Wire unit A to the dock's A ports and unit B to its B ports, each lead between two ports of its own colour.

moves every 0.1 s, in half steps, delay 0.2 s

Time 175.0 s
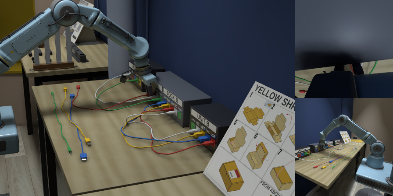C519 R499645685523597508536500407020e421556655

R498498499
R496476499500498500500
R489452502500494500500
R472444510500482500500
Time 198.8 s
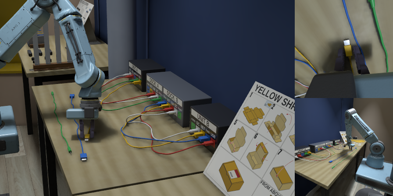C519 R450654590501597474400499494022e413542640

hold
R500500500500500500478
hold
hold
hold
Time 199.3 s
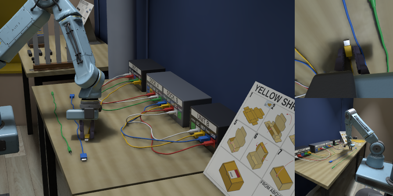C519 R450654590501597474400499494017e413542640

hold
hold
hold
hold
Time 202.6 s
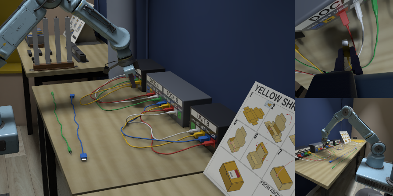C519 R486639688526596506523499403014e409545661

R531528514503484499500
R522516508
hold
R501498498498500499500
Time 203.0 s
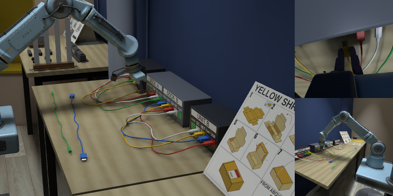C519 R492646691525596510536500407014e416552659

hold
hold
R508500503
R513500506
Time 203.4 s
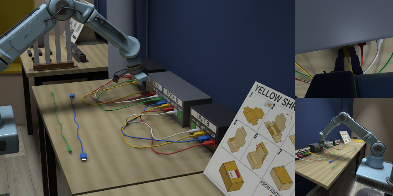C519 R492646691526596509536500407014e416552660

R515500506
R514500505
R514500505
R514500505
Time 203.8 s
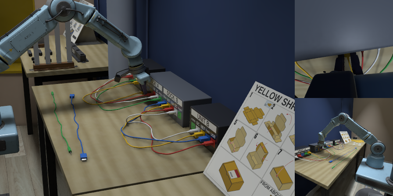C519 R495646692526596509536500407014e418554660

R512500504501500498500
hold
hold
R512500504
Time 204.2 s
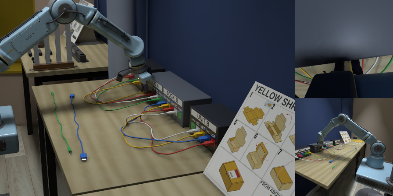C519 R496646693525596510535500406014e418555661

R517500507
R522500508
R523502509
hold
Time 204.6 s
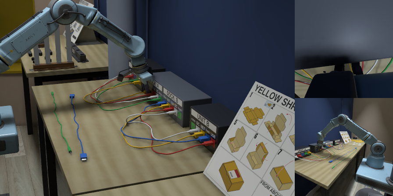C519 R497646693525597509535500406014e419557661

hold
R509502504
R500502500
R498502499
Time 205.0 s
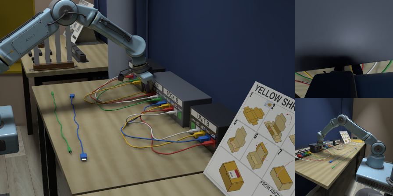C519 R497646693525596509535500406014e419557661

hold
hold
R498500499500500500510
R498500499500500500505
hold
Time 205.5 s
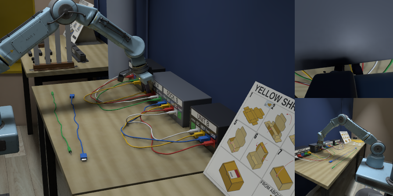C519 R497646693526596510536500407014e419556661

hold
R496488499
R488464499500498500500
R478446500500488500500
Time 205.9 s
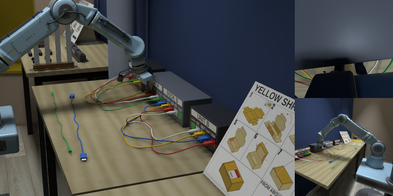C519 R497645693526596510536500407019e418555661

R467444499500474500500
R450460499501464503503
R431482506499462502500
R419498508500462500500
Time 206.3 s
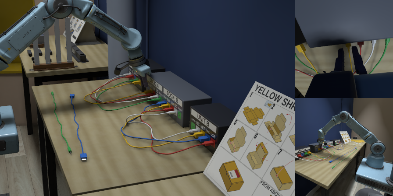C519 R491635693525596513547500412019e413546655

R414502509500462500500
R415500507499462502500
R416502510499462502500
R417502508500462500500
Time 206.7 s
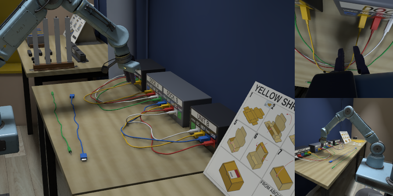C519 R474634694519596519571500429022e406537649

R413502506502462501503
R412502508499462502500
R415502507499462502500
R415502507499462502504
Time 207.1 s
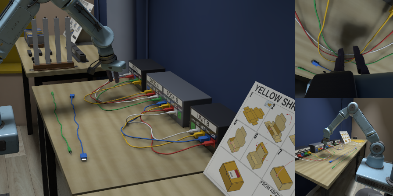C519 R453635696512596524589500455022e399532644

R415502507499462502500
R415504507500462500500
R415506507500462500500
R415508507500462500500
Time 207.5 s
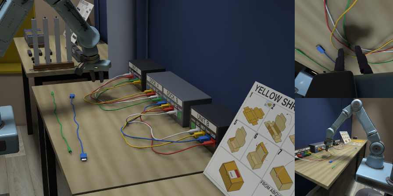C519 R434635698505597526598500482026e394528641

R415510507499462502500
R424510504499466502500
R439510504499472502503
R459508503500482500500
